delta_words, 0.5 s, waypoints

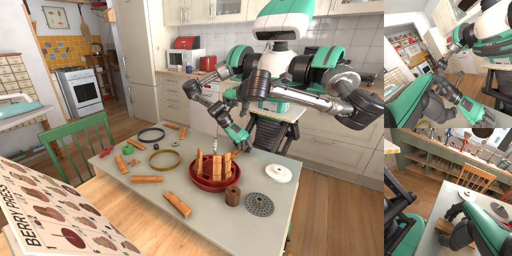R 222 467 711, 20 96 20, 71 0 -70, 38, tips 15 20 125, 23 74 125, 7 74 126, -10 40 66, -21 39 59. L 166 246 631, 10 89 44, 32 39 -87, 40, tips 15 -19 124, 24 -74 125, 7 -74 125, -10 -40 66, -22 -39 59. Base. Camera 595, -1 45 89, 100 3 0

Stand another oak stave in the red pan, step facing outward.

R right 0 tipaway 0 close 31t504543484i499476494m499476492r500500496l501500497 L right 0 close 1t500500500i500500500m500500500r500500499l500500500 B500500500
